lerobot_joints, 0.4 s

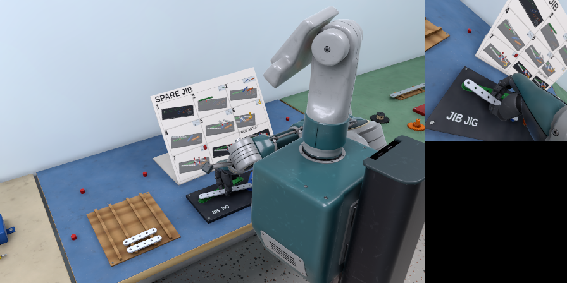R joints 61 48 -83 132 28 -99 97, 441 -119 833, 1 -3 -100, 95 -32 2, 15, tips 15 32 125, 24 62 125, 6 62 125, -10 41 59, -22 41 54. Torso joints 645. Base. Camera -286 535 1615, 65 -54 -53, -65 -76 -2
{"j1.pos": 60.7, "j2.pos": 48.3, "j3.pos": -83.4, "j4.pos": 131.7, "j5.pos": 27.7, "j6.pos": -98.8, "j7.pos": 97.1, "grip.pos": 15, "thumb_x.pos": 15.1, "thumb_y.pos": 32.1, "thumb_z.pos": 124.6, "index_x.pos": 23.7, "index_y.pos": 61.8, "index_z.pos": 125.0, "middle_x.pos": 6.4, "middle_y.pos": 61.5, "middle_z.pos": 125.4, "ring_x.pos": -9.8, "ring_y.pos": 41.1, "ring_z.pos": 59.2, "little_x.pos": -21.6, "little_y.pos": 40.6, "little_z.pos": 53.6, "t1.pos": 644.5, "forward.pos": 0.0, "left.pos": 0.0, "turn_left.pos": 0.0}

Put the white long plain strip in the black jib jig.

{"j1.pos": 61.3, "j2.pos": 48.5, "j3.pos": -82.5, "j4.pos": 132.5, "j5.pos": 28.9, "j6.pos": -99.7, "j7.pos": 96.7, "grip.pos": 0, "thumb_x.pos": 15.9, "thumb_y.pos": 37.8, "thumb_z.pos": 122.8, "index_x.pos": 23.1, "index_y.pos": 59.4, "index_z.pos": 124.4, "middle_x.pos": 6.0, "middle_y.pos": 59.1, "middle_z.pos": 124.2, "ring_x.pos": -9.9, "ring_y.pos": 40.7, "ring_z.pos": 59.3, "little_x.pos": -21.1, "little_y.pos": 40.0, "little_z.pos": 54.1, "t1.pos": 644.5, "forward.pos": 0.1, "left.pos": -0.1, "turn_left.pos": 0.0}
